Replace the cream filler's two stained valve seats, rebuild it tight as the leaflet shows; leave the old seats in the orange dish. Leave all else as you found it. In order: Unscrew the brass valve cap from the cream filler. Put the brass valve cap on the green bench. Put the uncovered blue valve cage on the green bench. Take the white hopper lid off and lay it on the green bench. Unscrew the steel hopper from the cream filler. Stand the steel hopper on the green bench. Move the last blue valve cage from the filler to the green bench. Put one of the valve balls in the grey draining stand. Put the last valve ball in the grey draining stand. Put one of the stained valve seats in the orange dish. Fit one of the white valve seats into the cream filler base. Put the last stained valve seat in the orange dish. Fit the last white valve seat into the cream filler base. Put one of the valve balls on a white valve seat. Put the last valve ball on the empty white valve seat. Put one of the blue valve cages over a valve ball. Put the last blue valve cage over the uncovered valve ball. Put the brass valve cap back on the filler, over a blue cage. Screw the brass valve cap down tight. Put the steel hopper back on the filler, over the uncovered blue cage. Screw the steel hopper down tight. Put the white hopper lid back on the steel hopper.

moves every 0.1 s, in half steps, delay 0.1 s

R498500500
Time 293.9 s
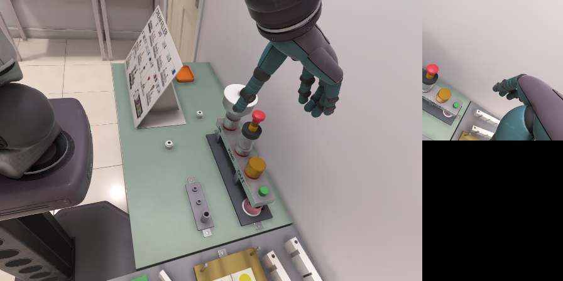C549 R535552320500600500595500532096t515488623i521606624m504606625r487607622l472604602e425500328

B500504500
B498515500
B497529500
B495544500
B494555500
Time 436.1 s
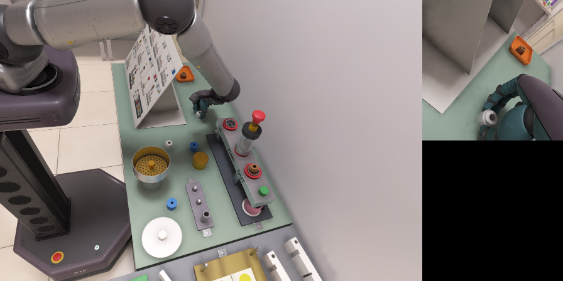C549 R520663427500600500456500590022t515527625i524563626m507565626r490540566l479539559e488545369

Rt503520493i498492496m499491496r500500497l501500497
Rt503521493i498490497m499490496
Rt502521493i498489496m500489496r500500497l501500497
Rr500500497
Rt501513497i499492498m500492498l500500498
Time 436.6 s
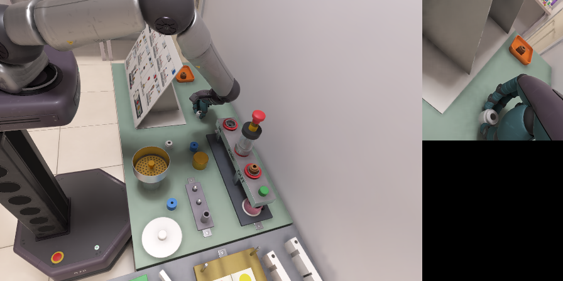C549 R520663427500600500456500590020t516529624i524563625m506565625r490540562l479539556e489545369

Rt501514496r500500497l500500498
Ri499493498l500500498
R498500500r500501497l500501498
hold
hold
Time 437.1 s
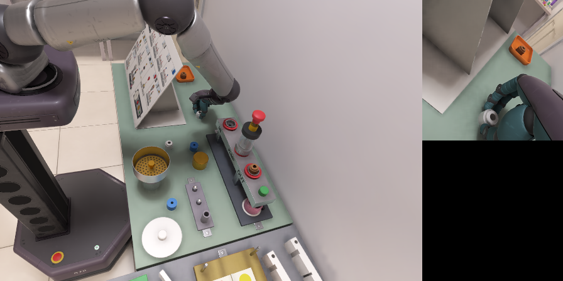C549 R520663427500600500456500590020t515529624i524563625m506564625r490541558l479540552e488545369

R498482500500506500500m500492497r499501499l500501499
R498462498500514500500e484464499
R503440494500528500500
R509426487500538500500t500514496r500501499l500501499
R512422482500546500500
R517422475500548500500
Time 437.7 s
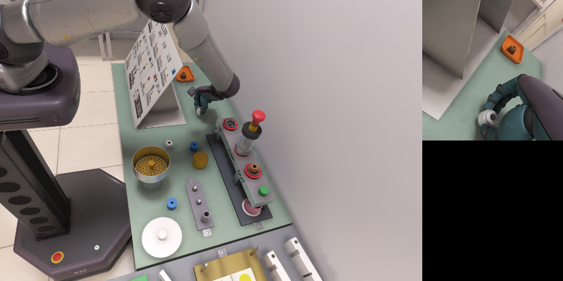C549 R521655426500600500469500595020t515528624i524563625m506564625r490542557l478541551e484536367

R522424472500550500500
R527426467500550500500
R530430463500550500500
R532434459500550500500
R534438454500550500500
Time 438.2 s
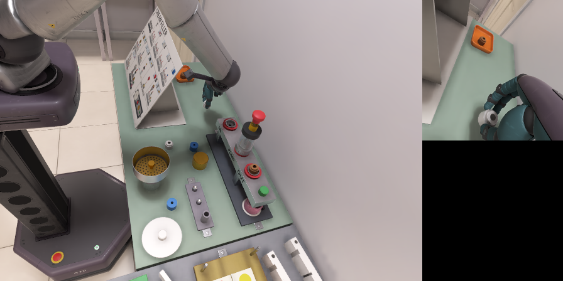C549 R525641420500600500502500600020t515528624i524563625m506564625r490542556l478542551e475524362

R536442450500552500500
R537450444500552500500
R540456441500552500500
R540462439500550500500
R543466437500550498500
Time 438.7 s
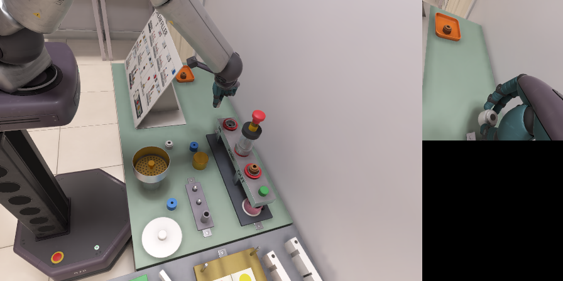C549 R533631410500600500535500594020t515528624i524563625m506564625r490542556l478542551e468516360

R545472435500550498500
R545480435500550500500
R542496439500550500500
R537514444500548500500
R526528462500536500500
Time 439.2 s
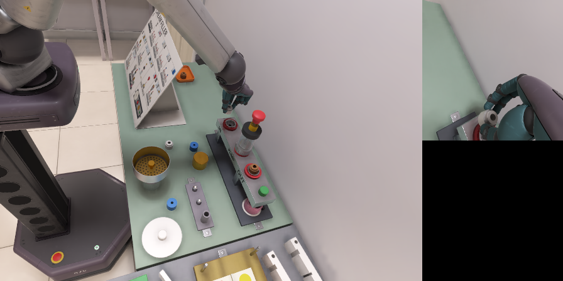C549 R542627398500600500564500577020t515528624i524563625m506564625r490542556l478542551e465514360

R513536476500524500500
R504528491
hold
hold
hold
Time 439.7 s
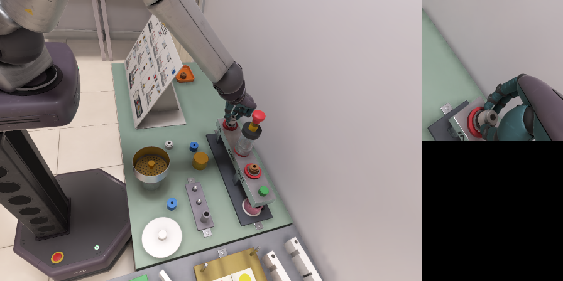C549 R544632395500600500574500568020t515528624i524563625m506564625r490542556l478542551e468517358

hold
R498504500t501517495i498492498m500490496r500501500
R498508500t502523492i498489496m500488494e505504505
R498512500t502524492i498488496m500487494
R498512500t502525492
R498512500m499487495
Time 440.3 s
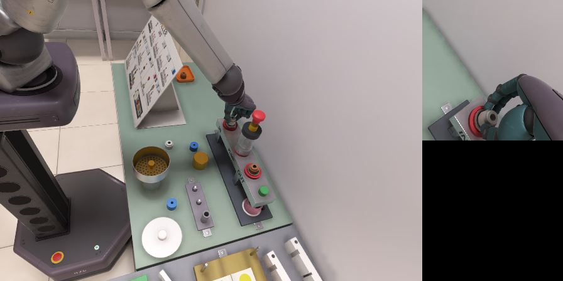C549 R544634395500600500574500568019t515529624i524562625m507564625r490543556l478542551e468517358

R498512500t501519494i498491497m499490496
Rt500506498i499497499m500497499
Rt500499500i500501500m500501500
Rt500497500i500503500m500503500
Rt500495500i500505500m500505500
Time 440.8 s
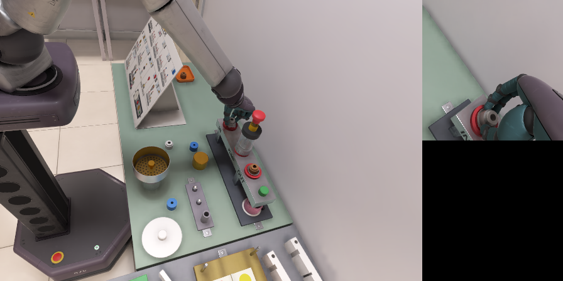C549 R544636395500600500574500568022t515527624i524563625m507565625r490543556l478542551e469518358

hold
R498500500t500498500
Ri500502500r500499502l500499501
R498498500i500502500l500498504
R498488500r500498506l500499503
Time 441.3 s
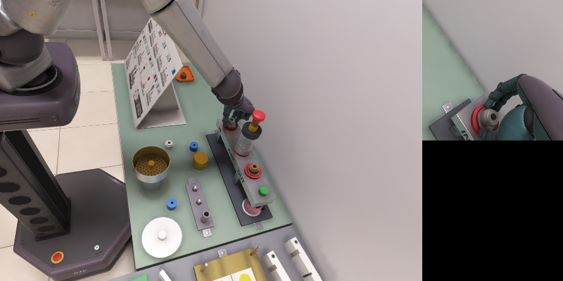C549 R544636395500600500574500568031t515523624i524568625m507570625r490542557l478541551e469519358

R498478500t500505500i500496500m500495500r500498508l501498508
R498470500l501499506
R498470500i500495500
R498478500t500504500i500495500m500495500
Rt500504500
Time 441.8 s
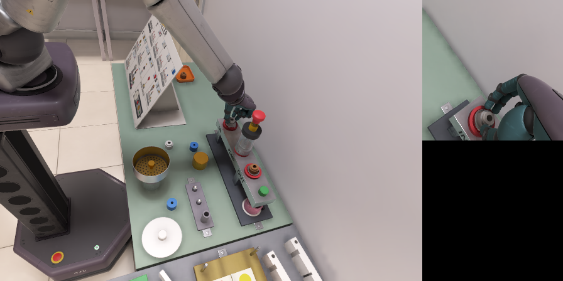C549 R544632394500600500574500568022t515528624i524565625m507565625r490540566l479539560e467516359

R498498500
R498508500t501503499i500498499
R498516500t501513496i499493498m499493497r500501498l500500498
R498522500t500504499i500498499m499498499r500501500l500500499
R498522500t501510497i499495499m499494498r500500498l500500498
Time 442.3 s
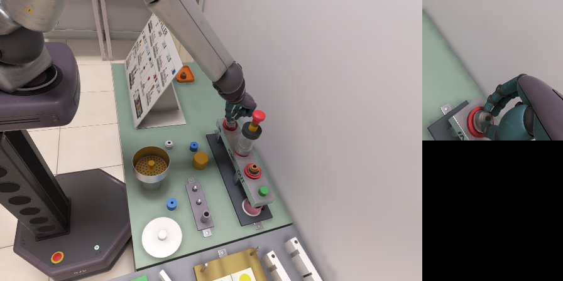C549 R544632395500600500574500568008t516536623i523558624m506560625r490540565l479539559e468517359

R498524500t501508498r500500497l500501498
R498522500t501509497i499496499m500493497
R498522500t501510497r500500497l501501498
Rt501511497i499496499r500500497l501501498
R498520500i499497499r500500498
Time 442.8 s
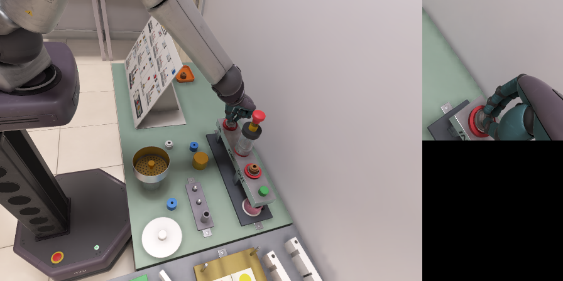C549 R544634394500600500574500568006t516538622i523556624m506560625r490541561l479540556e469518358

R498506500t501504498i500501499m500497498r499500500
R498490500t500493501i501509501m500505500r500500503l500500502
R498472500500500500500t499484502i501514501m500511500r500500504
R498458502t499482503i501514502m500512501r500500504
R496458499m500508501l500500502
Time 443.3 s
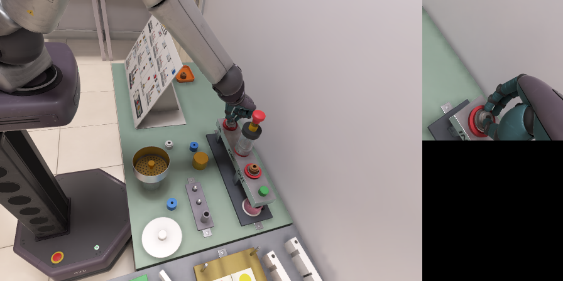C549 R544632394500600500574500568023t515529623i524567625m506567625r490541563l479541557e467516360

Rt500495500i500503500m500502500r500500502
hold
Rt500501500l500499501
hold
hold
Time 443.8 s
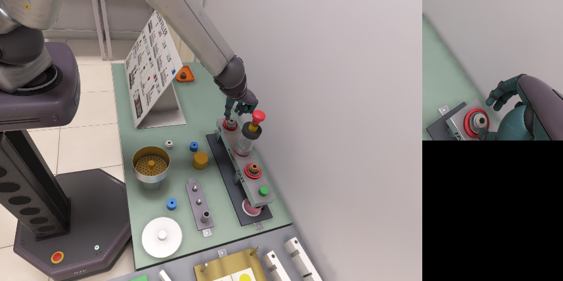C549 R544628394500600500574500568035t515521624i524572625m506572625r490540566l478540559e465514360

R482492490t500495500i500505500m500505500
R464486477l501499501
R438474453500498500500
R422464432
R418460411500496500500e424456461
R427458392500496500500e426462463
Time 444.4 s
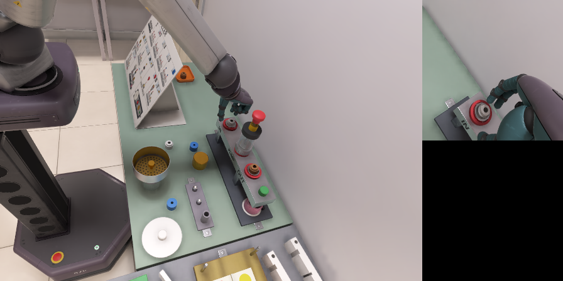C549 R536624387500600500573500568045t515517624i524577625m506577625r490540566l479539560e456508355

R451462376500496500500e443474467
R477466367500496500500
R506472363500496500500
R532478366500496502500
R557486373500496502500
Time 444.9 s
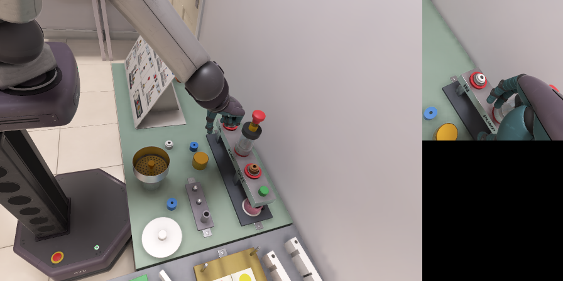C549 R529618364501600500571499570045t515517624i524577625m506577625r490540566l479539560e449506348

R579496387500496502500
R599510421500496500500
R612526457500496500500
R616546492500496500500
R608564511500496500500
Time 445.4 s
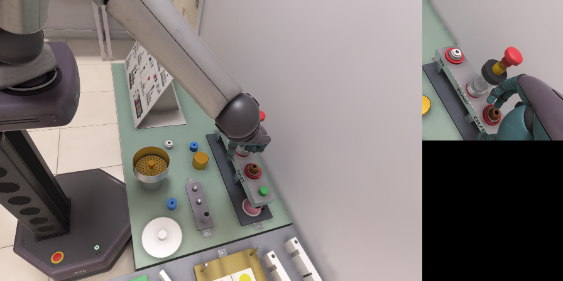C549 R546619347500600500569500572045t515517624i524577625m506577625r490540566l479539560e462518342

R579574515
R546576513
R521568508498498498500
R505556505t500507500i500494500m500495500
R502538502t500513500i500488500m500489500
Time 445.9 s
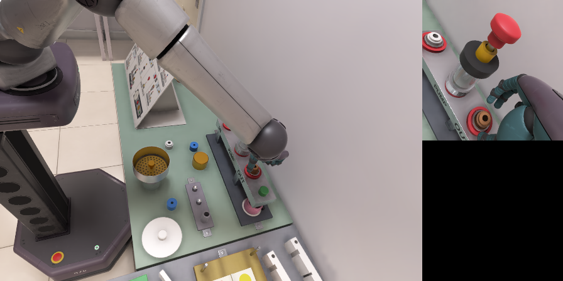C549 R559632349499600500568500573045t515517624i524577625m506577625r490540566l479539560e473531340

Rt500513500i500488500m500489500
Rt500511500i500488500m500488500
Rt500505500i500492500m500494500
Rt501507498i499499499m500497498l500500499
R496502499t502518494i498495497m500493496r500500497l500500498
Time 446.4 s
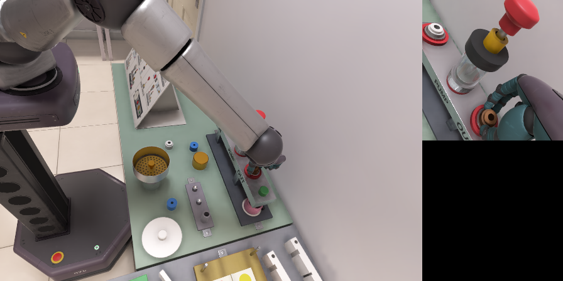C549 R560635349500600500568500574023t515527625i524563626m506567626r490540566l479539560e473532340

Rt503528489i498490495m499488494l500500497
Rt502523492i499491497m499488496r500500497l501500497
Rt504521492i498488496m499487495r500500497
Rt504522492i498487496m500486495r500500497l501501497
R498500500500502500500
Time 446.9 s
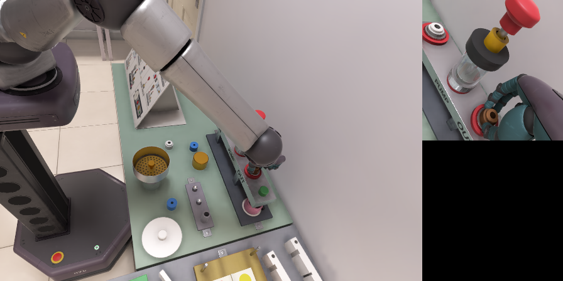C549 R559636349500600500568500574020t514531623i524564625m505568625r490540562l479539556e473532339

R498498502500516500500m500489496r500500497l500500498
R498498502500532500500t503515495i498491497m500493497l500500498
R500496502500546500500t502514496m500493498r500501497l500500498
R500494500500552500500
R500494500500556500500t502515495m500494498l500501499
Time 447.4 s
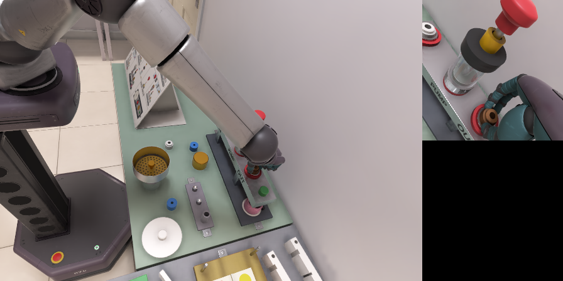C549 R559636349500600500578500562020t515530624i523564625m506565624r491541558l479540553e472529342

R500492500500556500500
R500490500500556498500t503519494i499490497m500493497r499501499l500501499
R500486500498556498500t503521492i499489496m500491496l500501499
R500484500498556498500t503524492i498487496m500490496r499501499
R500482500498556500500r500502499
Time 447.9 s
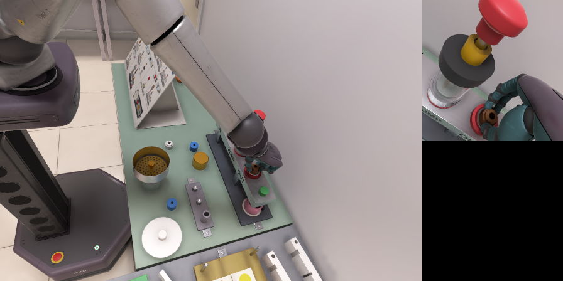C549 R559635349500600500595500530019t515530623i524564625m506565625r490542556l478541551e470523349

R498478500500556500500t503525491i497485495m499488496l500501500
R498474500500552500500
R496460499500534498500
R487450502500510500500e479470545
R463438501498484500500t502518495i499488497m501492497e455458501
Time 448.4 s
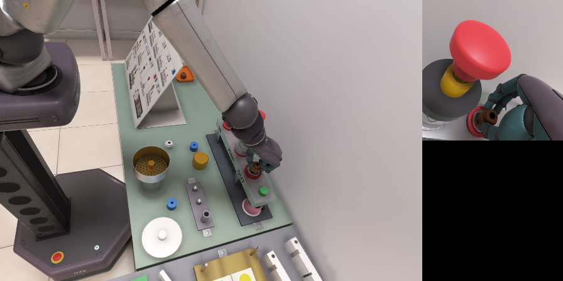C549 R560631349500600500600500498019t515530624i523564625m505565625r490543556l478542551e470517363

R435438501500468500500t502517495i499489497e435448469
R402456503500456500500
R383478506500452500500t502520494i498489496
R375502516500448500500
R377514533500448500500t503522492i497488495m499491496
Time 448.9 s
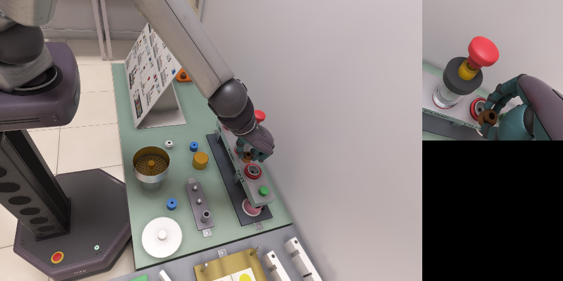C549 R545622349500600500598500519019t514529624i524563625m506565625r490543556l478542551e456508353

R394516563500448500500t503525491i497487495m499489496
R413512589500448500500t503526490i497486495
R433506611500448500500t503523492i498487496m500491497
R449502625500448500500t502519494i498489497m501492497
R462498631502448500500t502517494m501493497
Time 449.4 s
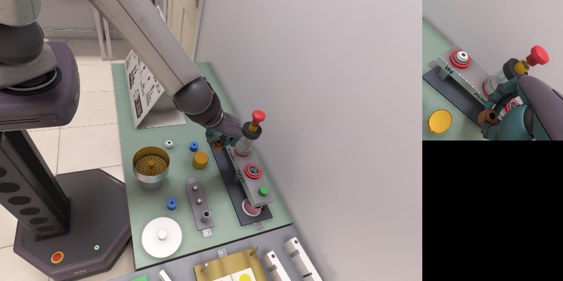C549 R528625363500600499586500551019t515530624i524564625m505565625r490543556l478542551e448506346

R472494635502448500500
R478492636502448500500e523500541
R481492637500448500500e528502546
R486492636500448500500
R486494636500448500500
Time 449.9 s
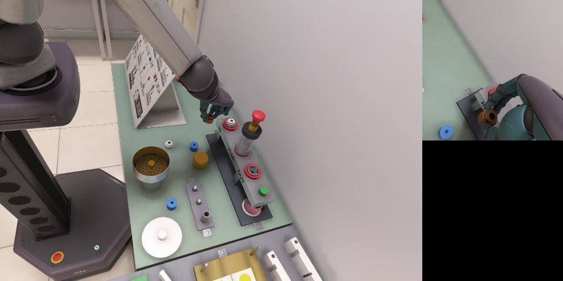C549 R523624389500600500563500577020t514529624i523563625m506565625r490543556l478542551e452506353

R484498635500450500500
R484500635500450500500
R479506637500450500500
R480510635500448500500
R478514634502448500500
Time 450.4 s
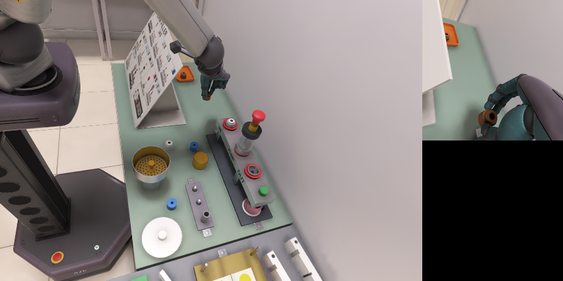C549 R520624415500600499534500594020t514529624i523563625m506565625r490543556l478542551e460509362

R476518634502448500500
R472522633502448500500
R470526631500450500500e551544573
R468530630500450500500e550548579
R469532628500450500500e547554583
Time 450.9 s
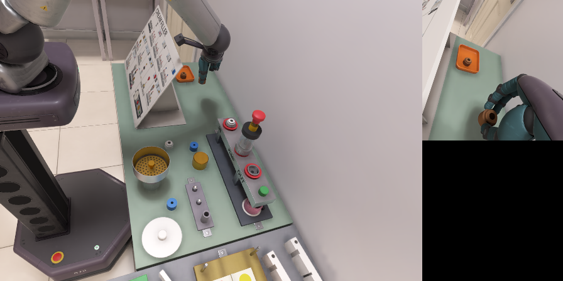C549 R516628441500600500500500600020t514529624i523563625m506565625r490543556l478542551e470517374

R467536628500448500500t502519494i499489496m499492497e547560584
R467538626500448500500e542566588
R464542623502448500500t503522493i498487495m500491497e539572591
R464544623502450500500t503525491i497486495m500490496
R462546621502450498500t504526491m500489496
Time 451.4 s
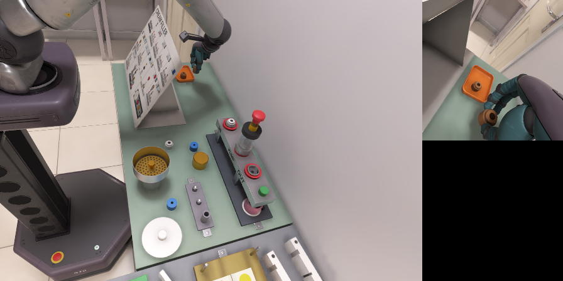C549 R510636465500600499466500594019t514529624i524563625m506564625r490543556l478542551e478529391

R462548621500450498500
R461550619500448498500
R462548613500452500500
R470536580500464500500
R483520546
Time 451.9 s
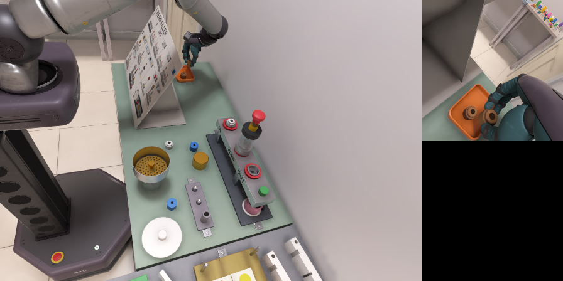C549 R503645488500600499437500578019t515530624i523563625m506564625r490543556l478542551e481546410

hold
Rt502518494i499489496m500493497
hold
R498498500502500500500m500493498
hold
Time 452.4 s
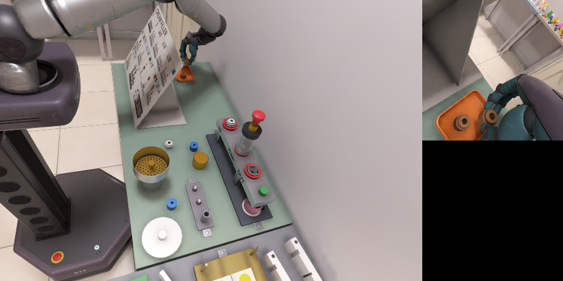C549 R502647492500600499433500574019t515529624i525563625m506564625r490543556l478542551e481549412

R498498498
R498500500
R493506513500492500500
R488512528500486500500
R488512528
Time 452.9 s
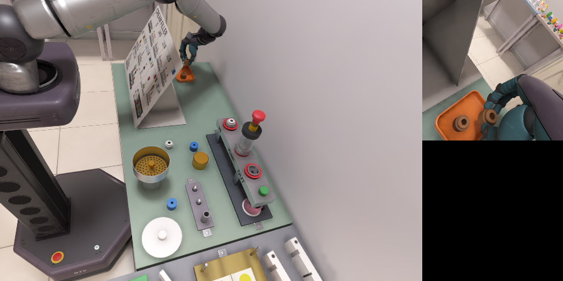C549 R501647493500600500432500573019t515530624i525563625m506565625r490543556l478542551e481550414

R492508519
hold
hold
R498498498
hold
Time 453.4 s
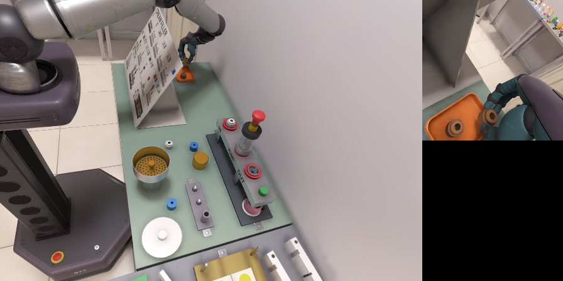C549 R500649497500600500428500570019t515530624i525563625m506565625r490543556l478542551e480553416

R498500498
R500510498
R502522498
R505532497
R503538496
R503542496
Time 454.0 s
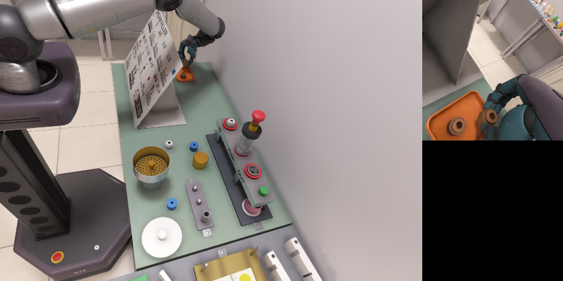C549 R501653497500600500428500570019t515530624i525563625m506565625r490543556l478542551e481556417

R500542498
R500540498
R498538498t502513497i498492498m500494498
R498526498t501504499i499497499m500498499
R498514498500498500500t500499500i500501500m500501500
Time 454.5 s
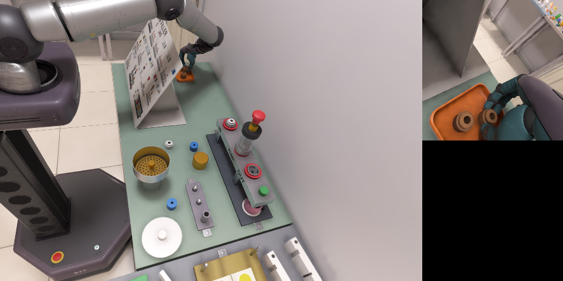C549 R501661497500600500428500570020t515529624i524563625m506565625r490543556l478542551e482562418

Rt500497500i500503500m500504500
Rt500496500i500505500m500505500
Rt500493500i500508500m500507500r500498503l501498503
Rt500495500i500506500m500505500r500499503l500499503
Rr500498506l500499504
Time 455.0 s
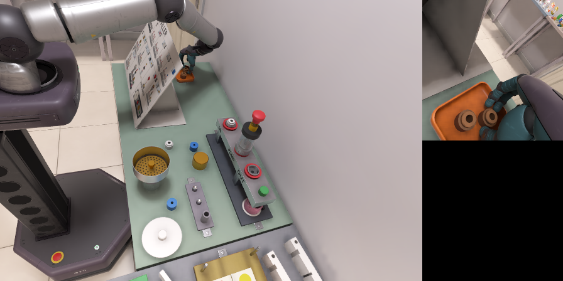C549 R501662497500600500428500569035t515522624i525571625m506572625r490542558l478541553e482563419

Ri499501500r500499503l500499502
Rr500497504l501497504
Rr500498504l501498503
R498496498t501496500i500504500m500504500l501499503
R498480498r500500502
